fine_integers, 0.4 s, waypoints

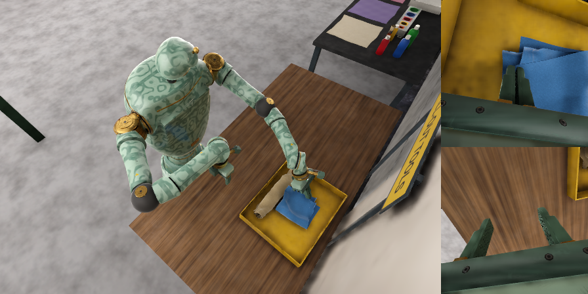R 425 -103 162, 0 0 -100, 100 -4 0, 70. L 748 121 33, 54 -6 -84, 0 -100 7, 2. Base. Camera 769 -437 1106, -39 39 -83, 76 65 -5
42500,-10253,16157,22622,21783,-41,6963,74795,12109,3260,29554,243,8600,175,0,0,0

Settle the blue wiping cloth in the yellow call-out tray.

42502,-10277,16150,22620,21781,-38,6963,76935,11743,3312,28919,318,10575,0,-6,-12,-3
